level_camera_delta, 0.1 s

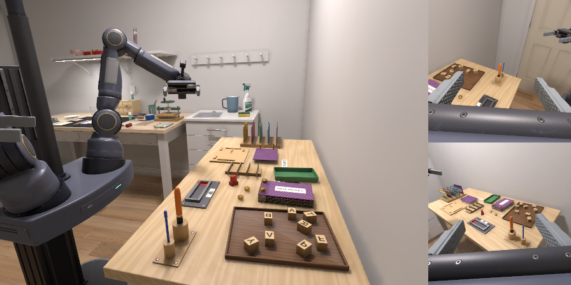R -350 83 424, 88 17 44, 44 2 -90, 110. L -122 69 915, 12 16 -98, -99 -4 -12, 110. Base. Camera 1172, -1 28 96, 100 4 0

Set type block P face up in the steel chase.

R501500501500500500500 L501500501500500500500 B519547488
